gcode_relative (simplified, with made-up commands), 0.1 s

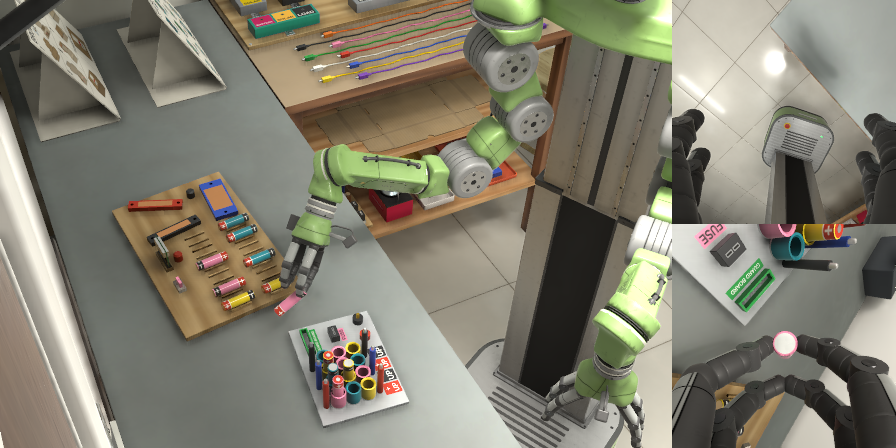R 550 -340 120, 69 13 -71, 66 29 70, 14, tips 18 -14 147, 18 16 147, -18 6 143, -18 -5 143. L 491 273 160, 0 0 -100, 31 -95 0, 126, tips 18 74 147, 18 -74 147, -18 -74 147, -18 74 147. Base. Camera 1392 463 1415, -55 -46 -70, -63 78 -1

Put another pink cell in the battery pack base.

T1 G91 G1 X6.1 Y22.5 Z6.3 A6.8 B4.6 C-3.6 S0.4
T1 M100 (thumb) 0.0 0.1 1.0
T1 M100 (index) 0.0 0.9 0.9
